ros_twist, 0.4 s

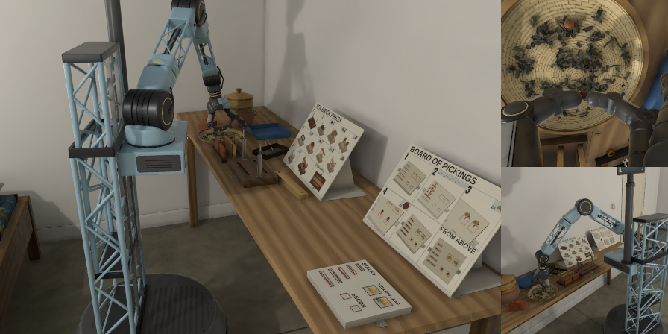R 331 726 830, 18 5 -98, 94 27 19, 5, tips 0 -16 158, 30 111 167, 0 12 161, -30 111 167. Base. Camera 249 -1472 1520, 9 92 -38, 100 -10 1

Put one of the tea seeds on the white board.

twist: {linear: {x: 0.100, y: -0.025, z: 0.003}, angular: {x: 0.00, y: 0.00, z: 0.00}}
gripper: {position: 0.000}
thumb: {thumb_x: 0.000, thumb_y: 0.000, thumb_z: 0.000}
index: {index_x: 0.000, index_y: 0.000, index_z: 0.000}
middle: {middle_x: 0.000, middle_y: 0.000, middle_z: 0.000}
ring: {ring_x: 0.000, ring_y: 0.000, ring_z: 0.000}
cmd_vel: {linear: {x: 0.000, y: 0.000}, angular: {z: 0.000}}
